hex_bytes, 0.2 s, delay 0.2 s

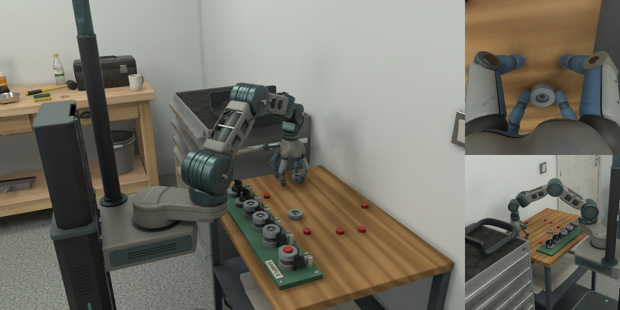R 199 695 1418, 0 100 0, 55 0 84, 77, tips 0 -52 158, 52 0 157, 0 44 158, -43 0 158. Base. Camera 714, -1 39 92, 100 3 0

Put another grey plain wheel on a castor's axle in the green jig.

84C6BF6948008008009C9800800800800800800800800800800800800800800800
